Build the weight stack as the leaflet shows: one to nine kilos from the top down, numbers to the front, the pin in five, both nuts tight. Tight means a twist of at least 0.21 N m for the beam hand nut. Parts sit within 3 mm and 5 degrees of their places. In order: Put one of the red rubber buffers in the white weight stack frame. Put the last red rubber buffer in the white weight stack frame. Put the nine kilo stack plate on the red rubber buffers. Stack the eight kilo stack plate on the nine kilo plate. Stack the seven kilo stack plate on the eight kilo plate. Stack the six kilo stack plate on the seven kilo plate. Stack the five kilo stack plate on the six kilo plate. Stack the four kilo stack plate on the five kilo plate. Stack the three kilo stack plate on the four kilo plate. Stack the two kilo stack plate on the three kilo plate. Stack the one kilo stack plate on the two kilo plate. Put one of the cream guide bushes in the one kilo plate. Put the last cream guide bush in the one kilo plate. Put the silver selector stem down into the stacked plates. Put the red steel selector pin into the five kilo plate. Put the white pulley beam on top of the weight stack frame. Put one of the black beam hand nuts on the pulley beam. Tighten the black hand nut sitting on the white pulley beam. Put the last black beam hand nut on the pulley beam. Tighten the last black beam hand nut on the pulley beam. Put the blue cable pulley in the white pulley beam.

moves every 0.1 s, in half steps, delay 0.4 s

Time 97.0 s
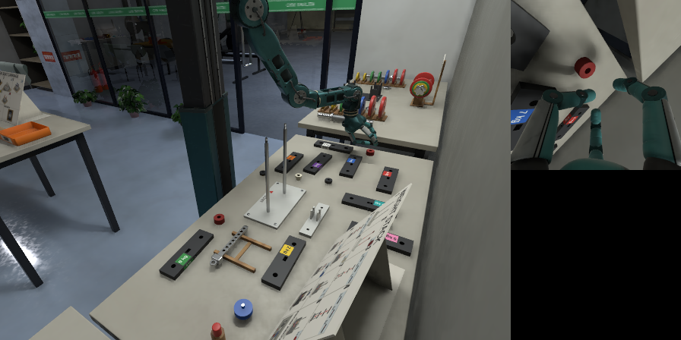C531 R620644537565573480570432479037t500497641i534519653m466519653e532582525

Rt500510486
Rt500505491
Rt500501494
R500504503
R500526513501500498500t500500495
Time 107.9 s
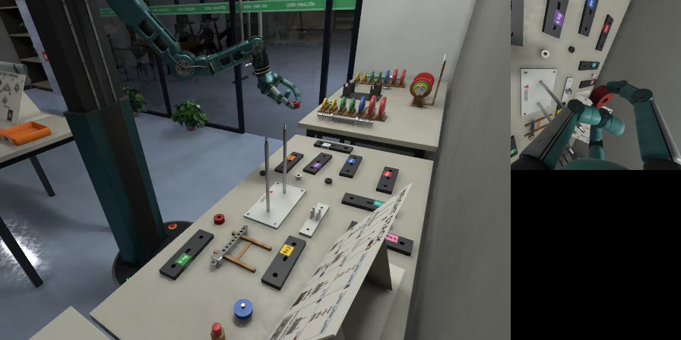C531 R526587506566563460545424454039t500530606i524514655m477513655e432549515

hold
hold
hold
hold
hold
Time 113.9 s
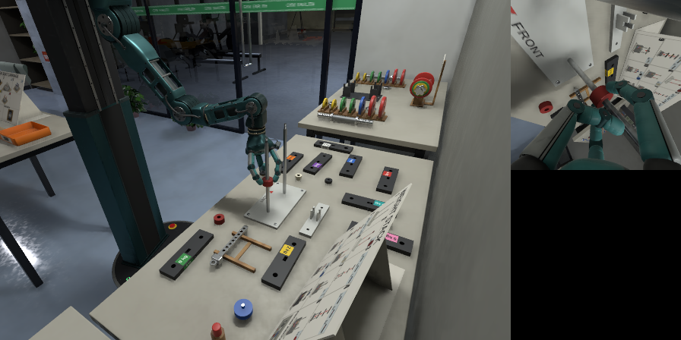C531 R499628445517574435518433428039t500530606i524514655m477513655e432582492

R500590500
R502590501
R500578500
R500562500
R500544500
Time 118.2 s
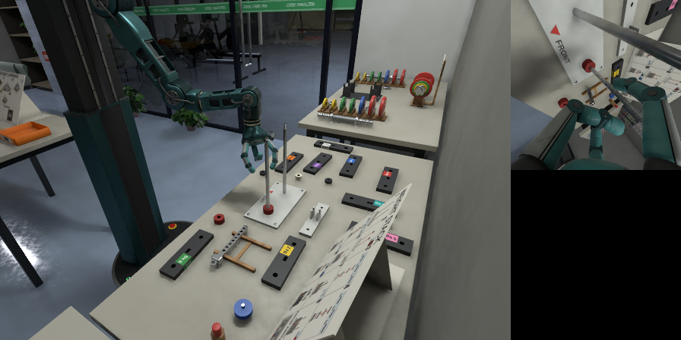C531 R496625460517574435518433428055t500530606i534519653m466519653e425569500

R500466500e501456498
R500476500e501466498
hold
hold
hold
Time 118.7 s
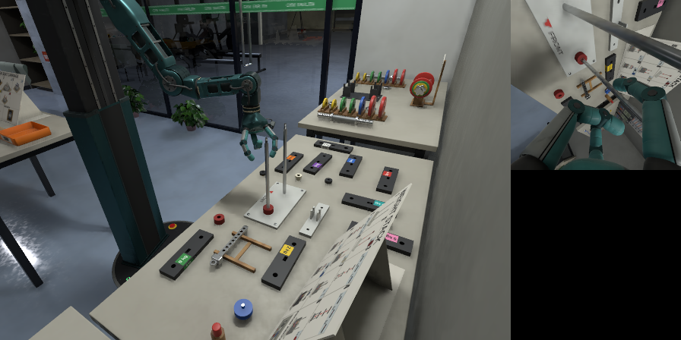C531 R496613460517574435518433428055t500530606i534519653m466519653e425557500

hold
hold
R475522477500490500500
R447546454500480500500
R422560444500472500500
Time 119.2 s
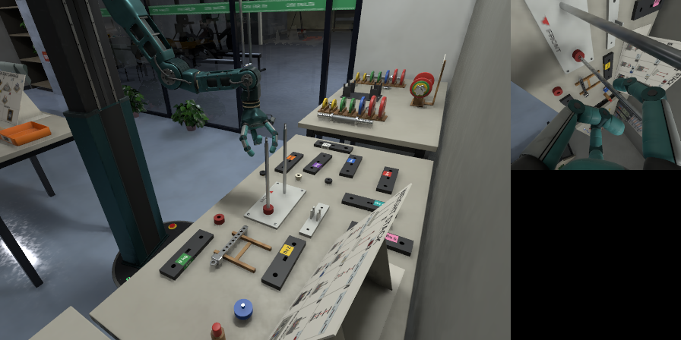C531 R496611460517574435518433428055t500530606i534519653m466519653e425553500

R406562444498466499500
R397566447498466499500
R398568448497466500500
R406566451497468500500
R415562459498470499500
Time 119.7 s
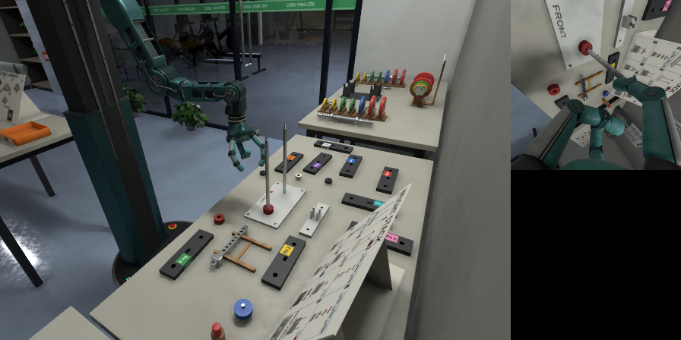C531 R483621450527575439530433432055t500530606i534519653m466519653e415558498

R442558470498480499500
R468552482499490502500
R488528493499496502500
R498508499
hold
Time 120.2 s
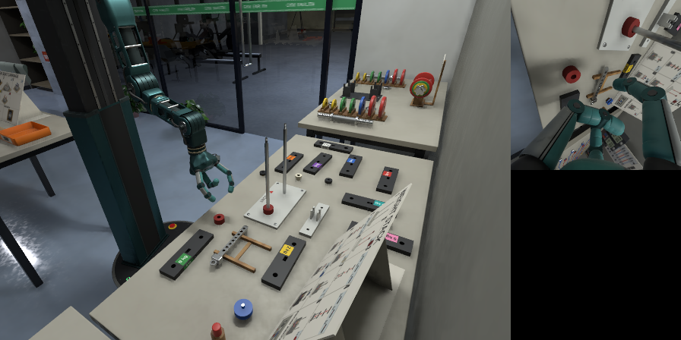C531 R458639438545573449548432444055t500530606i534519653m466519653e396563500

hold
R500526500
R500552500
R503558500
R503550500
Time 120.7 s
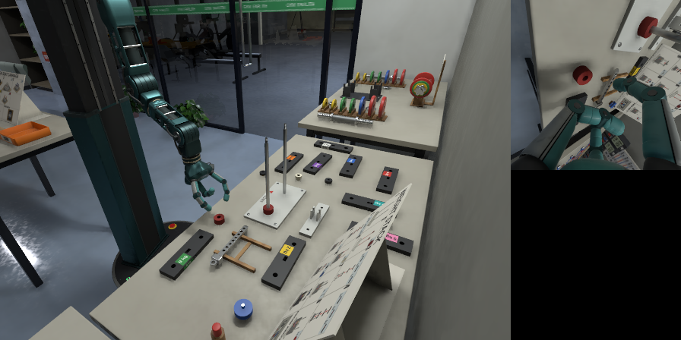C531 R456644436546573450550432446055t500530606i534519653m466519653e396563498

R500540500
R499528502
R499514502
hold
hold
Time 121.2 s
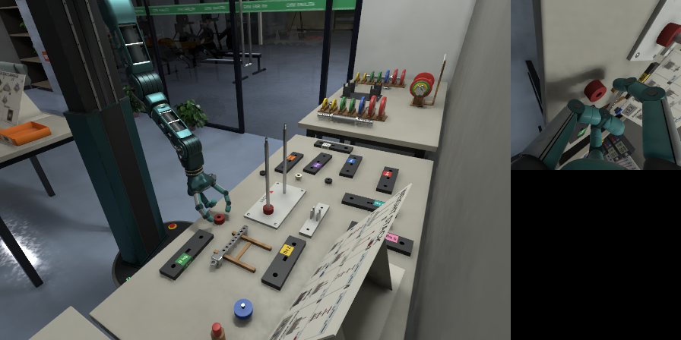C531 R457657436546573450550432446055t500530606i534519653m466519653e402561492

hold
Ri492495499m508495500
Ri489493500m511494501
Ri489494500m511494500
Ri491495500m509495500
Ri492496499m508495499
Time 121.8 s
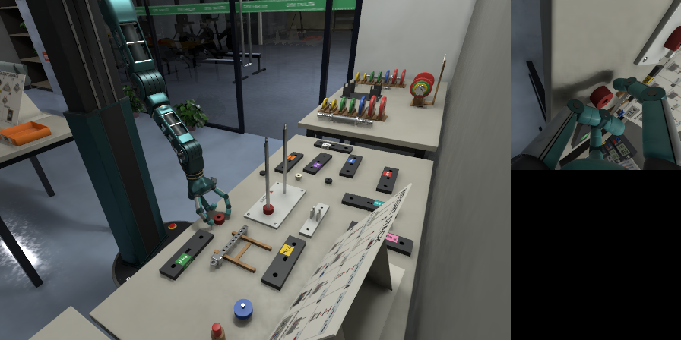C531 R456659436546573450550432446055t500530606i533519653m467519653e405559489

Ri488493497m513493497
Ri487492496m514492496
hold
Rm513493496
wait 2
R500486500
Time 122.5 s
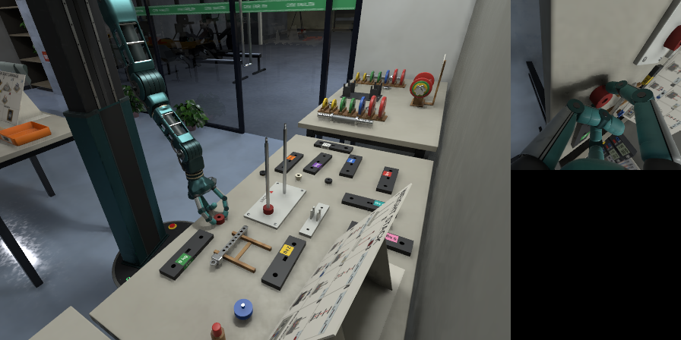C531 R456659436546573450550432446039t500530606i523513654m477513655e405559489

R500466500
R501448498
R500442500
R500448500
R500460500
R501480498
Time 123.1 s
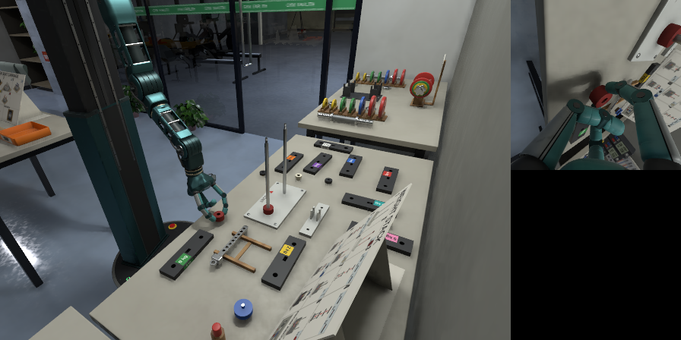C531 R456654436546573450550432446039t500530606i523513654m477513655e402561493

R501494498
hold
hold
R528474504500488500500
R557446512500474500500
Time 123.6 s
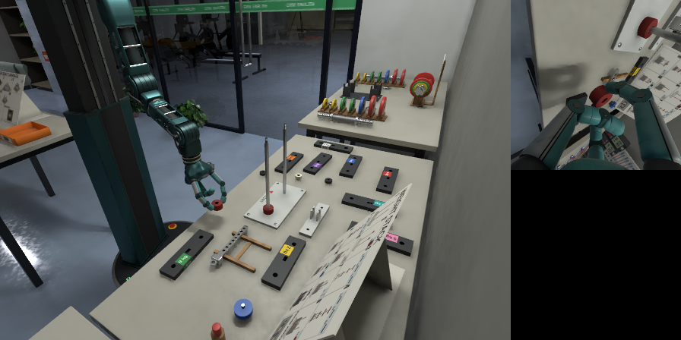C531 R456644436546573450550432446039t500530606i522513654m477513655e396563498

R571422523499466502500
R570408534499462502500
R570400540499460502500
R568398543499460502500
R568398543500460500500
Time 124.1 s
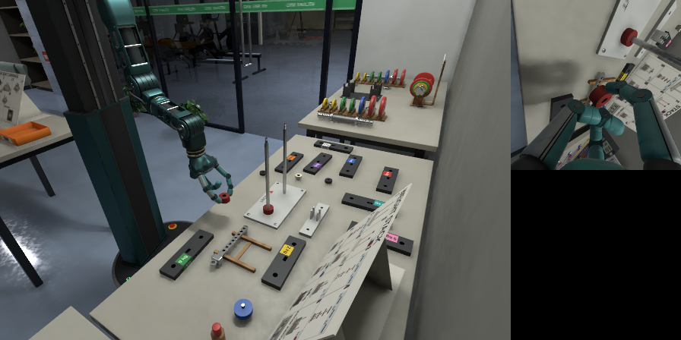C531 R464636438552573456556432453039t500530606i522513654m477513655e397562498

R569400542500460500500
R572402538500460497500
R574402538500458497500
R580406535498458496500
R585412534497458495500
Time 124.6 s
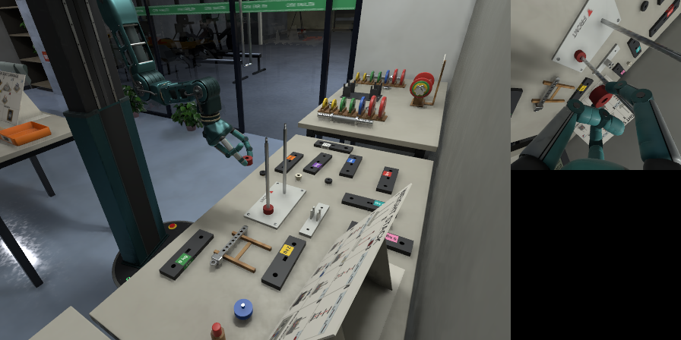C531 R483609450563574477570433477039t500530606i522513654m477513655e403561497

R586428537498460496500
R578448536500464500500
R546488529502476504500
R512524517502490507500
R497526508502498504500
